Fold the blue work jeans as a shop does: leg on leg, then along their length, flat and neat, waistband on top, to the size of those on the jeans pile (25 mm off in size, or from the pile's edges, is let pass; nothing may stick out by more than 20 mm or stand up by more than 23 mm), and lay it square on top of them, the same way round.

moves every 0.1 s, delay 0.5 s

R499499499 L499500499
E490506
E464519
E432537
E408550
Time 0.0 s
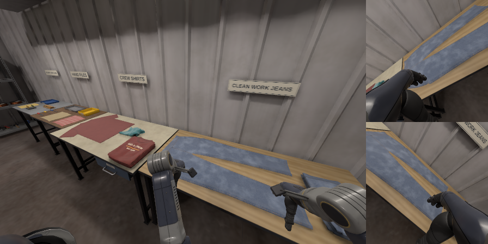C526 R587617311500600500534500594096t515488623i521606624m504606625r487607622l472604602e615611233 L495627348500600500466500406096t515512623i521394624m504394625r487393622l472396602e503625270 E519526

E401554
E415546
E446529
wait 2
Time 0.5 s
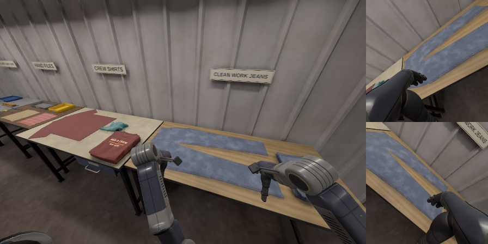C535 R559613334500600500505500600096t515488623i521606624m504606625r487607622l472604602e607607267 L459623342500600500495500400096t515512623i521394624m504394625r487393622l472396602e489621270 E503535

hold
hold
hold
hold
R505502498 L493501496
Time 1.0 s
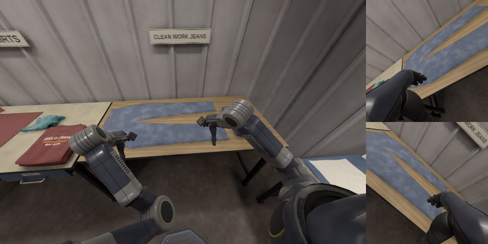C543 R531610346500600500481500598096t515488623i521606624m504606625r487607622l472604602e594604292 L433620330500600500519500402096t515512623i521394624m504394625r487393622l472396602e479618267 E489543

R512505498 L487502493
R519508497 L480504490
R525510497 L475505487
R530512497 L470507485
R533514496e510512467 L467508484
R534514496e509510466 L466508484
R534514497 L467507484
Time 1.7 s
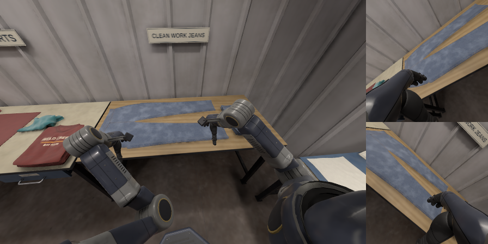C543 R535612346500600500481500598096t515488623i521606624m504606625r487607622l472604602e597606287 L429621328500600500519500402096t515512623i521394624m504394625r487393622l472396602e477619268 E489543

R534514497 L467508483e483499509
R534514497 L466508483e482499510
R534515497 L466508484e479499509
R534514497 L467508484e478499508
R534514496 L467508484e478498508
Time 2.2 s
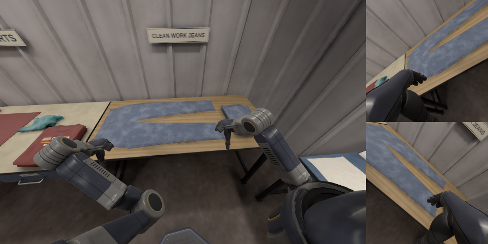C543 R553620344500600500480500598096t515488623i521606624m504606625r487607622l472604602e601613269 L412625320500600500519500402096t515512623i521394624m504394625r487393622l472396602e467620272 E489543

R535514496 L467507484
R534514497 L467507484
R534514497 L467508484
R535514497 L467508484
R534514497 L467508484
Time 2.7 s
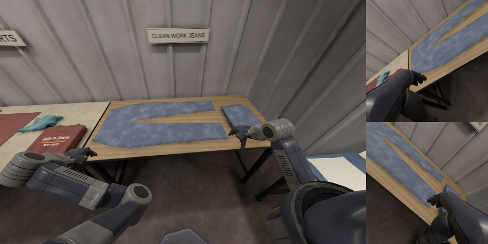C543 R572628343499600500480500598096t515488623i521606624m504606625r487607622l472604602e600617255 L393629312500600500519500402096t515512623i521394624m504394625r487393622l472396602e456619277 E489543

R531512497e491508499 L469507485e476494504
R528511497e485512505 L473506487
R521509498e487510506 L479505490
R515506498500500499500e491507506 L486503492
R508503498 L493501495
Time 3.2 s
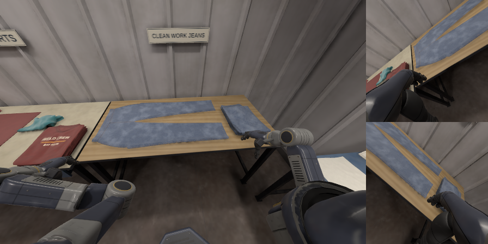C543 R592636342499600500480500598096t515488623i521606624m504606625r487607622l472604602e599619247 L375634304500600500519500402096t515512623i521394624m504394625r487393622l472396602e441618279 E489543

hold
hold
hold
hold
hold
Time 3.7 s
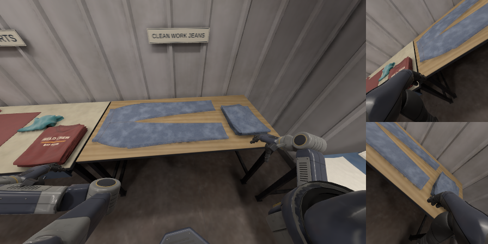C543 R604642341500600500480500598096t515488623i521606624m504606625r487607622l472604602e593624250 L363637298500600500519500402096t515512623i521394624m504394625r487393622l472396602e433616280 E489543

hold
R499498498 L499500498
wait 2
L500499499
hold
E504509
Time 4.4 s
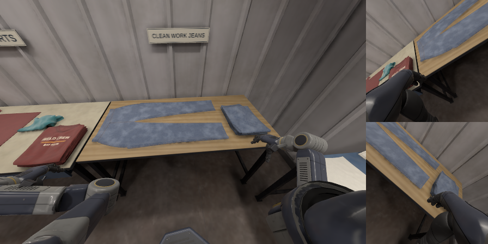C543 R604642341500600500480500598096t515488623i521606624m504606625r487607622l472604602e593623250 L363637298500600500520500402096t515512623i521394624m504394625r487393622l472396602e433616280 E489543

E516532
E530560
E540579
E539578
E528555
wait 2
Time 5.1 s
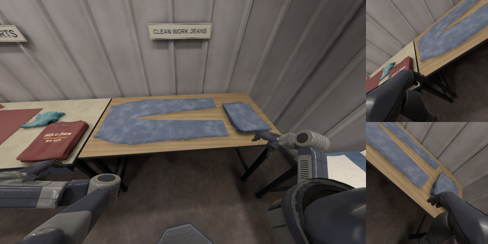C549 R610639336500600500486500599096t515488623i521606624m504606625r487607622l472604602e595621246 L367634307500600500514500401096t515512623i521394624m504394625r487393622l472396602e436613285 E492550

hold
hold
hold
hold
hold
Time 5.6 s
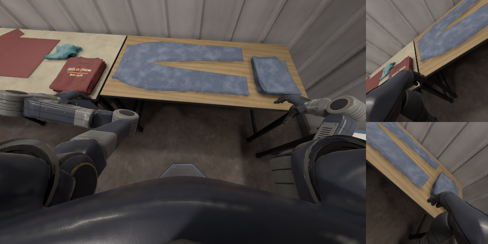C566 R625633324500600500500500600096t515488623i521606624m504606625r487607622l472604602e596615236 L380629329500600500500500400096t515512623i521394624m504394625r487393622l472396602e444608298 E500566

B502500500
B507501499
B513501498
B518501498
B524502498
B529503497
B534503496
B538503496
